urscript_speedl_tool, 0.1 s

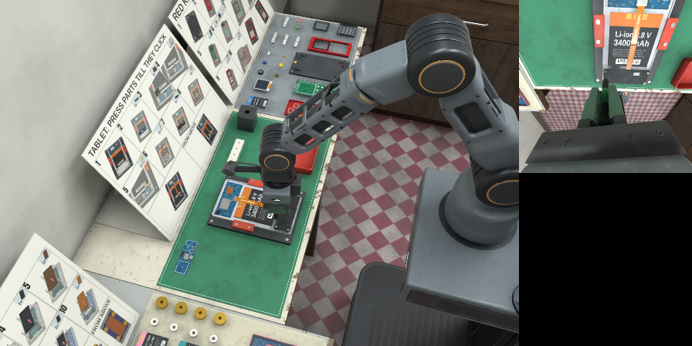R 25 1006 678, 0 100 0, 7 0 100, 13. Base. Camera 1121, -1 80 60, 100 1 0

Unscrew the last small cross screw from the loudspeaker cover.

speedl(in_tool([-0.001, 0.000, 0.005, 0.00, 0.00, 2.17]), a=5)
rq_move(236)
set_base([0.000, 0.000, 0.00])
